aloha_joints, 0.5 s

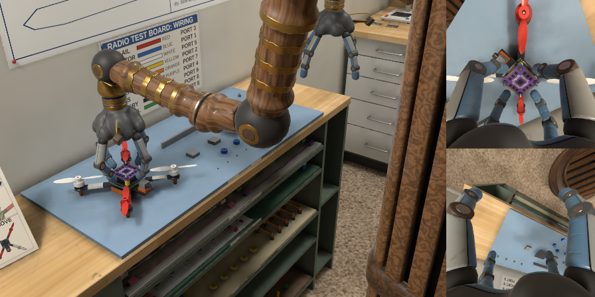R joints 71 46 -89 105 47 -101 -60, 602 -353 1061, 0 0 -100, 0 100 0, 195, tips 0 -110 179, 109 0 179, 0 109 179, -109 0 179. L joints -23 14 45 92 -10 -101 -91, 604 371 939, 0 0 -100, -38 92 0, 76, tips 0 47 179, 48 0 179, 0 -48 179, -47 0 179. Torso joints 631. Base. Camera -449 736 1598, 73 -47 -49, -55 -83 -3
[-0.395, 0.243, 0.783, 1.600, -0.168, -1.766, -1.584, 0.39, 0.000, 0.047, 0.179, 0.048, 0.000, 0.179, 0.000, -0.048, 0.179, -0.047, 0.000, 0.179, 1.232, 0.797, -1.558, 1.828, 0.815, -1.758, -1.055, 1.00, 0.000, -0.110, 0.179, 0.109, 0.000, 0.179, 0.000, 0.109, 0.179, -0.109, 0.000, 0.179, 0.631, 0.000, 0.000, 0.000]

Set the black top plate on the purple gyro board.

[-0.446, 0.265, 0.782, 1.664, -0.187, -1.845, -1.547, 0.42, 0.000, 0.050, 0.179, 0.051, 0.000, 0.179, 0.000, -0.050, 0.179, -0.050, 0.000, 0.179, 1.232, 0.796, -1.558, 1.827, 0.814, -1.756, -1.056, 1.00, 0.000, -0.110, 0.179, 0.109, 0.000, 0.179, 0.000, 0.109, 0.179, -0.109, 0.000, 0.179, 0.632, 0.000, 0.000, 0.000]
